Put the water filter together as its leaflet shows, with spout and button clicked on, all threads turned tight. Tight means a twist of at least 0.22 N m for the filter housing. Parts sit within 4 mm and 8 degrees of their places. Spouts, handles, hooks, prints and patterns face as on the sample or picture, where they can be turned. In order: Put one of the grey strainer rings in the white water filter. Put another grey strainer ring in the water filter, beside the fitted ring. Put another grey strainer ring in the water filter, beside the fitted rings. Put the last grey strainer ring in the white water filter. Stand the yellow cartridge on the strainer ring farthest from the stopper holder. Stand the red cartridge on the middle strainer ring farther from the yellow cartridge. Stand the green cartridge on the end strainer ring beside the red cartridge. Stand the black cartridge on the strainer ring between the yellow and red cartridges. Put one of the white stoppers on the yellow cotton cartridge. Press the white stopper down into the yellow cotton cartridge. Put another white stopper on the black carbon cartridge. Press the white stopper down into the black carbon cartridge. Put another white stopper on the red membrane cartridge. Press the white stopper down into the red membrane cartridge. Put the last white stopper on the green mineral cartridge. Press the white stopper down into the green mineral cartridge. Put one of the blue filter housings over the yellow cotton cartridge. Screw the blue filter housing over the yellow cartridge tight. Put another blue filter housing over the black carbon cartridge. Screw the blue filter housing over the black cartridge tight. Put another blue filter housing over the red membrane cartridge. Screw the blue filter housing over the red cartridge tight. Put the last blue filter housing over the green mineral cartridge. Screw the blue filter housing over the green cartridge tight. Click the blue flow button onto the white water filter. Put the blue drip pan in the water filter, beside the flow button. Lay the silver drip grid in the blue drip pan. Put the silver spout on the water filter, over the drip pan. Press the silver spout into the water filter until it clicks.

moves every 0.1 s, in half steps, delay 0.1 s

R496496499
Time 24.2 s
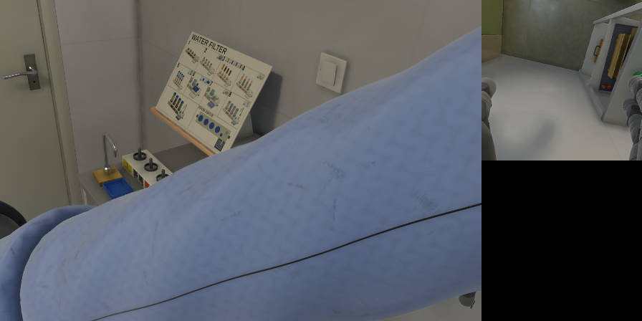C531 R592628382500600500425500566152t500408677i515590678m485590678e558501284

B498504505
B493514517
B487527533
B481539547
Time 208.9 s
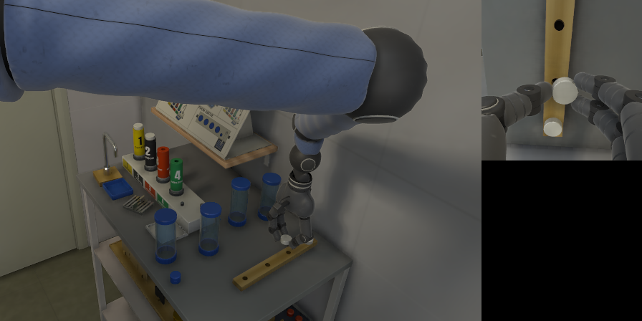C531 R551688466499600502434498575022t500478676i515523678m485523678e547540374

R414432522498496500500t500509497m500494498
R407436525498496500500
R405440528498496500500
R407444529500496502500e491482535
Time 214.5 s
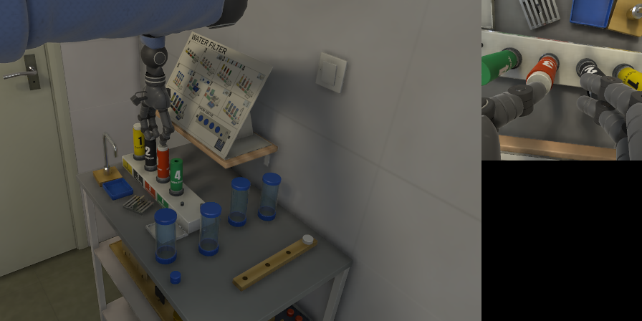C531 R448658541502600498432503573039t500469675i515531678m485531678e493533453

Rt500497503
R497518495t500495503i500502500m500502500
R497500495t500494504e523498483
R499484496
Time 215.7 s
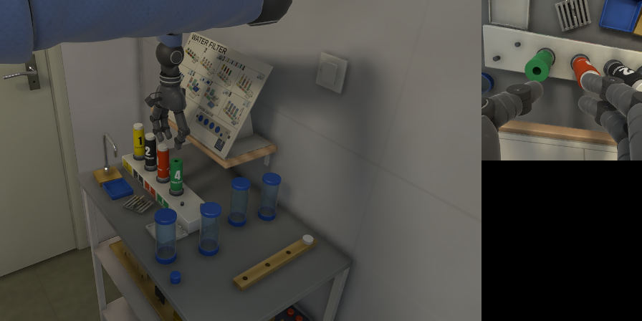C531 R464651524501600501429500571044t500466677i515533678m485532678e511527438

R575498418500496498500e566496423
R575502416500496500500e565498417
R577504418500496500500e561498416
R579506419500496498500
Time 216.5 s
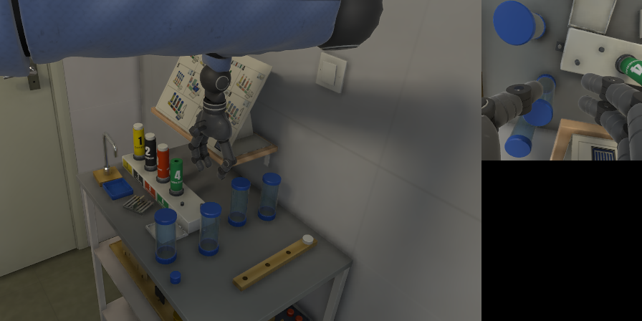C531 R498654491502600503426500567044t500466677i515533678m485532678e538525401

R594518449500500498500e530506432
R599524460502502498500e525512441
R599530470502504498500e517514450
R602534477500506498500
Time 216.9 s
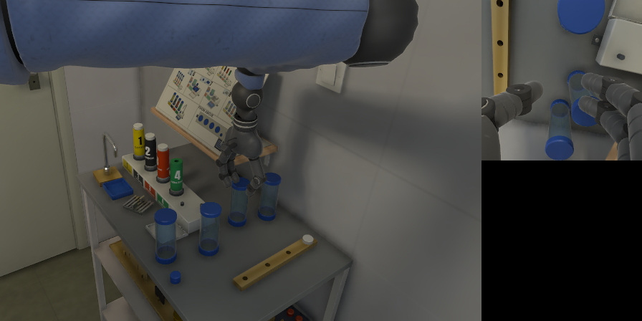C531 R519659481503600504426499568044t500466677i515533678m485532678e544526385

R601542485501506496500
R598544490503506496500
R598546494503506496500e501526494
R598550496502506498500e497526506
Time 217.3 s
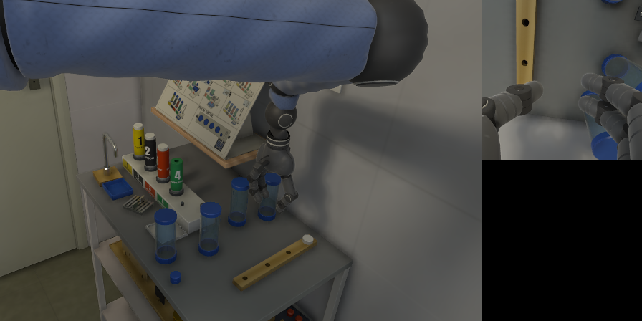C531 R541668478504600504429500571044t500466677i515533678m485532678e546530379

R595552500502506498500e494530515
R591554499502506498500
R581554500503506496500
R564546501503506496500
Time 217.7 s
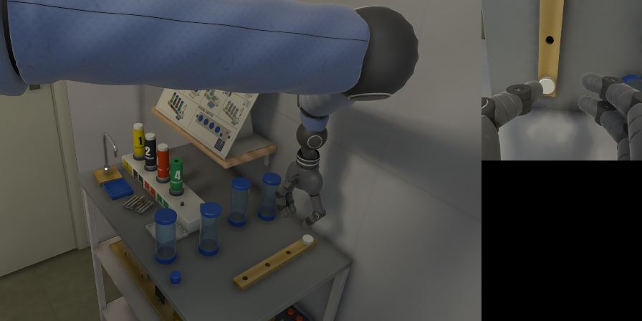C531 R561680478504600505432499574044t500466677i515533678m485532678e546535381

R540534500500504498500
R520518499500502498500
R504504501
R498498500
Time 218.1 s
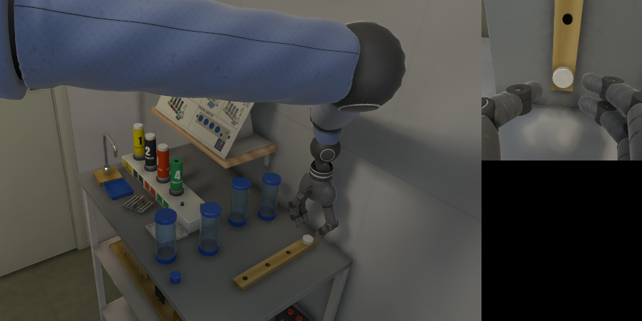C531 R570687478505600505434500575044t500466677i515533678m485532678e544541384

hold
hold
R496510499
R498526498500502500500
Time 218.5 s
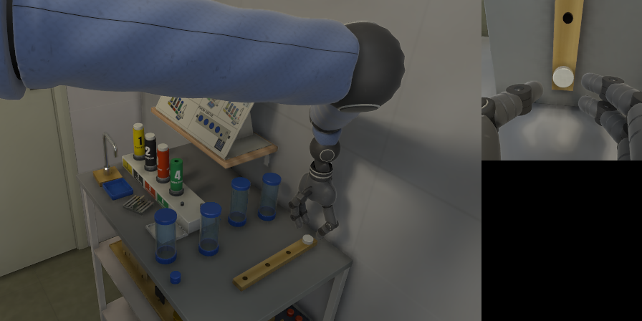C531 R570687478505600505434500575044t500466677i515533678m485532678e544541384

R498538498
R498538500e486528524
R496532499e487524520
R498522498t500504500i500496500m500496500e489520517
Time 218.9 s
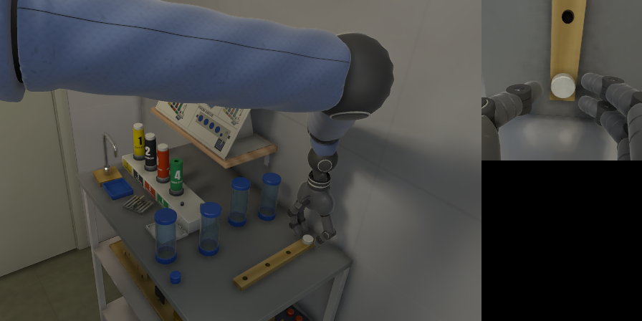C531 R570696478505600504435500576044t500466677i515533678m485532678e542545387

R498510498t500505500m500495500
R498500498502500500500t500505500i500496500
Rt500505500i500496500m500495500
Rt500505500i500495500m500495500
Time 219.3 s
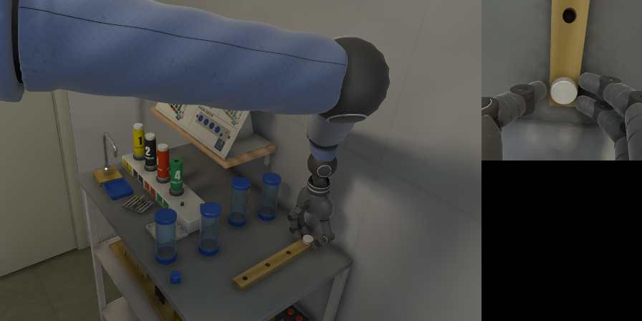C531 R570698478505600505435499576035t500471677i515529678m485528678e542547388

R496496499502500500500t500505500m500495500
Rt500505500i500495500m500495500
Rt500500499i500501500m500495500
Rt500504498i500498499m500498499
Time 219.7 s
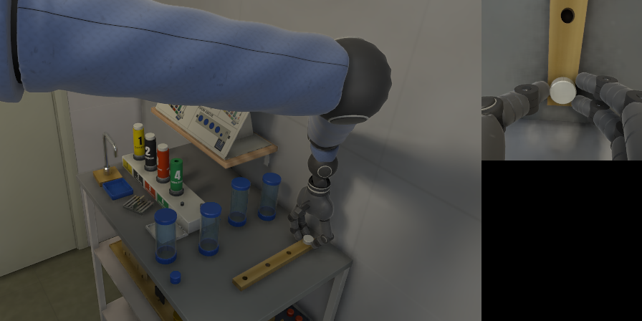C531 R570698478505600506435498576027t500474677i515526678m485523678e542547387

Rt500506498i500496499m500498499
Ri500496499
hold
R498498500502500502500m500498499
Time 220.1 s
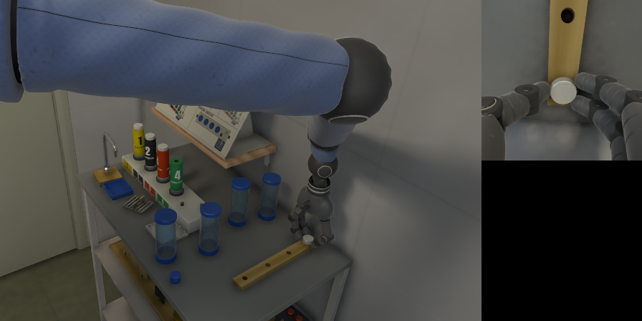C531 R570698478505600506435498576025t500476676i515525678m485522678e542547387

hold
R496498497500500500500
hold
hold
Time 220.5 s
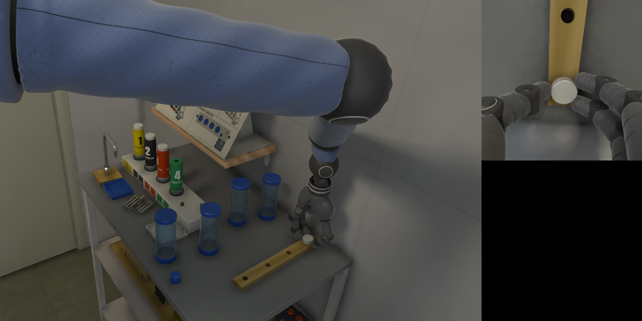C531 R570698478504600507435498576024t500476676i515525678m485522677e542547386

hold
hold
hold
R498490498
R498482498
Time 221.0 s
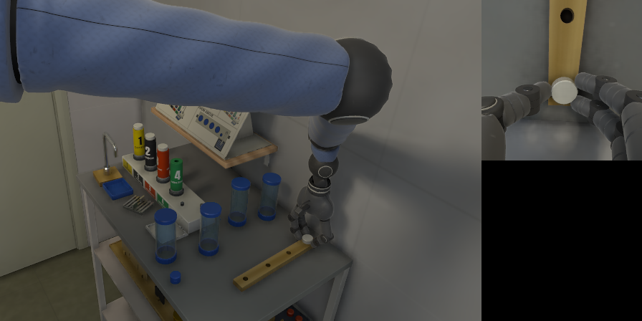C531 R570698478504600507435498576024t500477676i515525678m485523677e542547386

R498474500i500497499m500496499
R494470499t500504499i500496499
R484456498t500505499m500495499
R466446497500498500500
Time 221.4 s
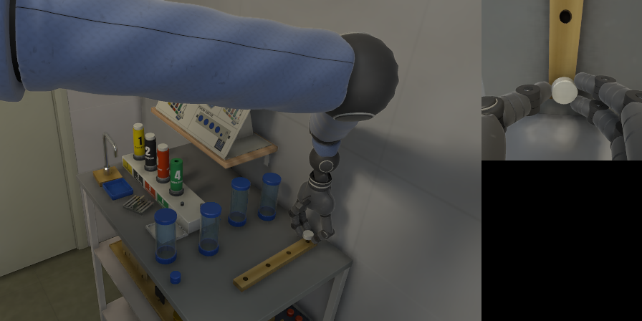C531 R569693478504600507435498576023t500477676i515523677m485522677e543545385

R441436499500496500500t500506498
R421432499e508466487
R409432499500496500500t500507498i500496499m500495499e507466493
R403436500498496500500i500495499m500494499
